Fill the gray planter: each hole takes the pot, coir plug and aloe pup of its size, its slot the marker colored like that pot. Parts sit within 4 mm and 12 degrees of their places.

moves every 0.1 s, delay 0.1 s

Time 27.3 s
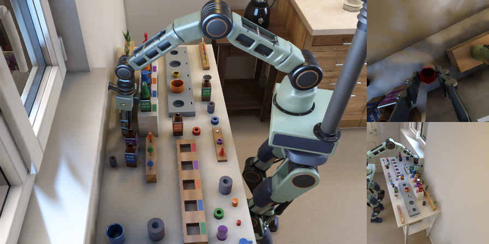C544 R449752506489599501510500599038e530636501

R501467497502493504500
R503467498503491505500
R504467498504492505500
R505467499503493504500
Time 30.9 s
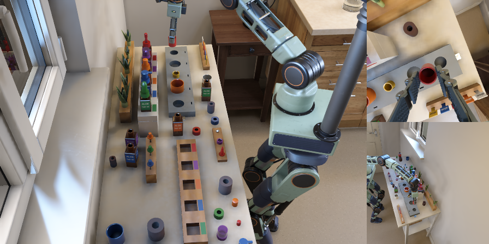C544 R492729634490599500510501599038e552644563

R503535521
R501525511
R500512504
hold
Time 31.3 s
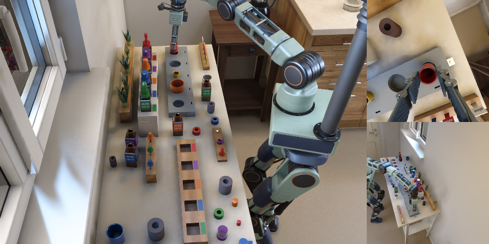C544 R493743642489599500510501599038e552660571

hold
hold
hold
hold
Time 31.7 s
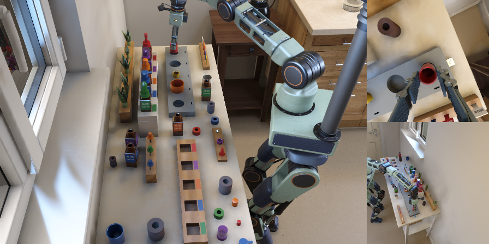C544 R493743642489599501510500599038e552660571

R500502500
R500505500
R500506500
R500506500
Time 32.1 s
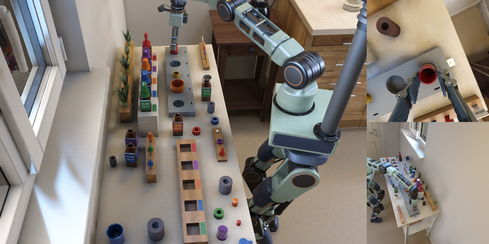C544 R493744642489599501510500599038e551661571

R500505500
R500505500
R501505500
R501506500
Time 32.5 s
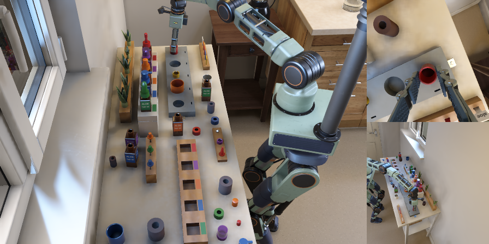C544 R493747642489599501510500599038e551662571

R500506500
R500506500
R500506500500500500510
R500504500
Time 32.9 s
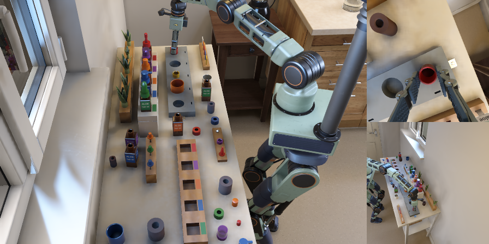C544 R494749642489599501510500599038e551663571

hold
hold
hold
hold
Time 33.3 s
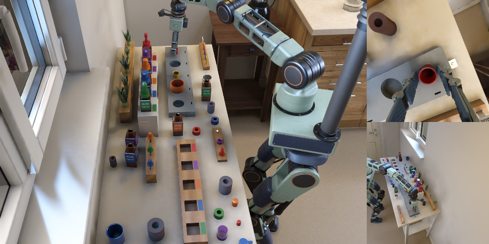C544 R494750642489599501510500599048e551664571

R500487500
R501474499
R507469490500499499500
R514473478500497498514
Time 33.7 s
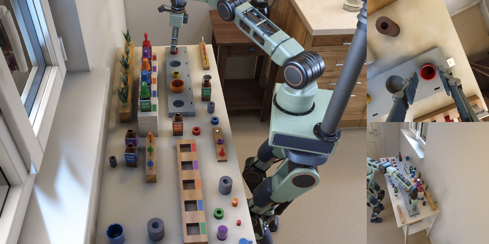C544 R494743641489599501510500599048e552660571

R522479466500496498500
R528487458499496498500
R532494454499497497500
R532498453499497497500
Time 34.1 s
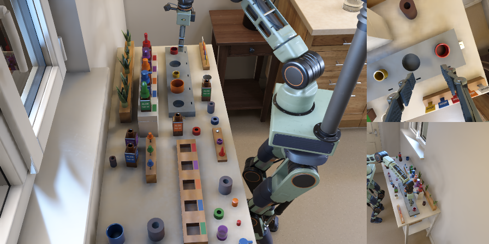C544 R504735626492600501505500600062e556636561

R531500453499496497500e513464470
R532501453499496497500e513468471
R532503453499497497500
R531505455499497497500
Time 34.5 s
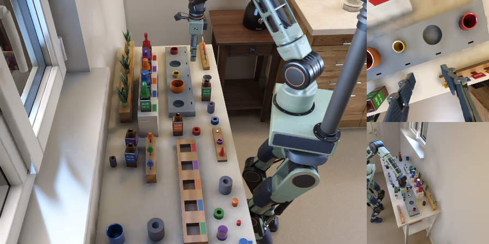C544 R518735606495600501500499600062e562619547

R530510457499496497500
R527514459499496497500
R519517471499497498500
R511517484499498498500
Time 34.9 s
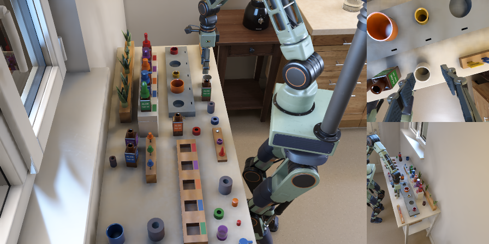C544 R530740588498600501494499600062e568610538

R504511494
hold
hold
hold
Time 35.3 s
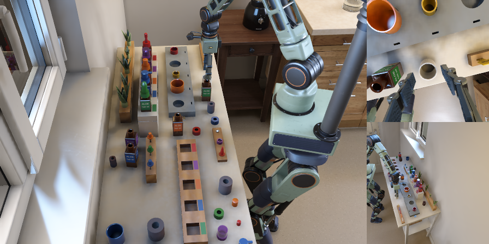C544 R532744585499600500493500600062e568610538

R501509500
R501517500
R500519500
R500516500
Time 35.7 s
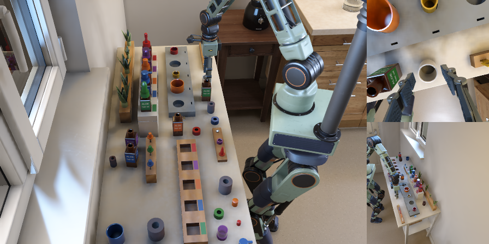C544 R532748585499600500493500600062e566612539

R500509500
hold
R500500500
R500500500500500500480
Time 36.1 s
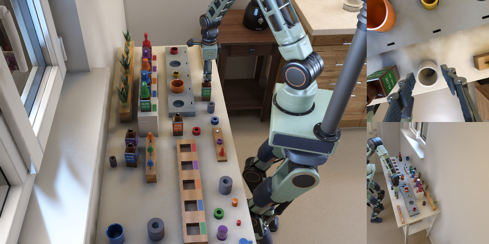C544 R532752585500600500493500600062e564614541

hold
hold
hold
hold
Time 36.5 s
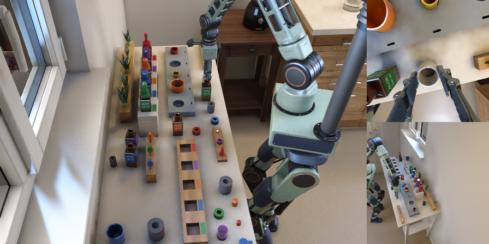C544 R532752585500600500493500600045e564614542

hold
R500500500500500500496
hold
hold
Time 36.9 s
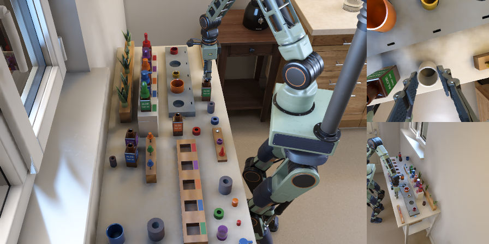C544 R532752585500600500493500600045e564614542

hold
hold
R497489498
R492477494
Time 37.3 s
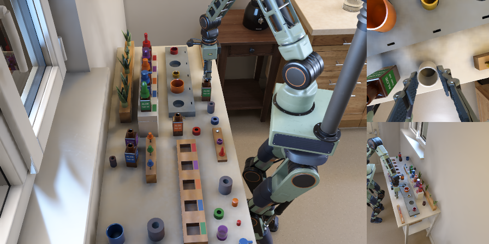C544 R532752585500600500493500600045e564614542

R483470486
R475470479
R470473472
R469477467
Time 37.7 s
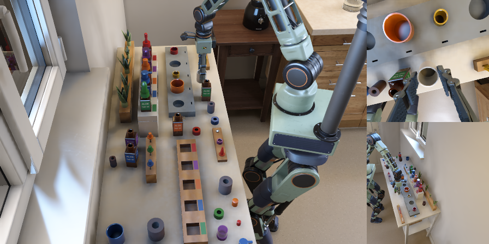C544 R525741580499600500493500600045e566609534

R471484463
R474489460
R474497458
R474504458
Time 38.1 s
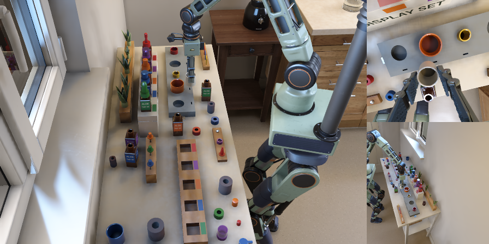C544 R512733561500600500493500600045e566606524

R474513461
R478519467
R484520477
R491517489
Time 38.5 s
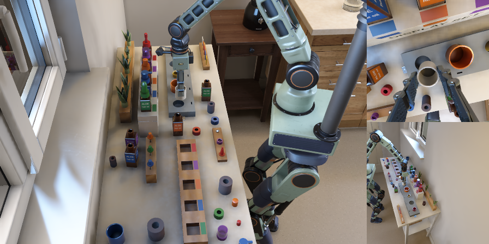C544 R501739546500600500493500600045e559609519

R497510496
hold
hold
hold
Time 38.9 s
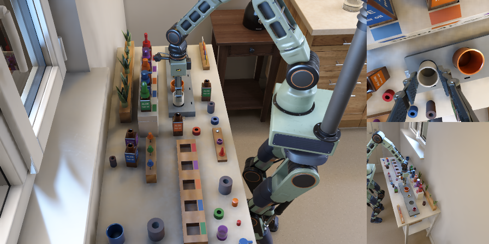C544 R500743544500600499493501600045e556611518

hold
R500502500
R500505500
R500506500
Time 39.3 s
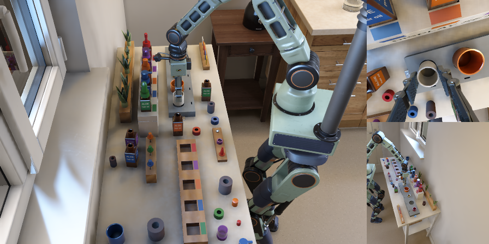C544 R500743544500600499493501600045e556611518

R500506500
R500506500
R500505500
R500505500
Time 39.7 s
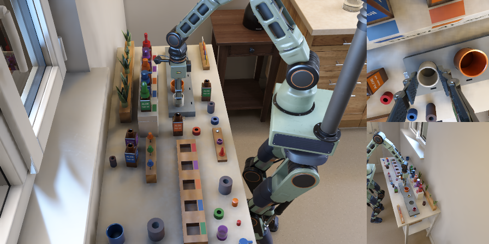C544 R500746544500600499493501600045e554612519

R500505500
R500506500
R500506500
R500505500
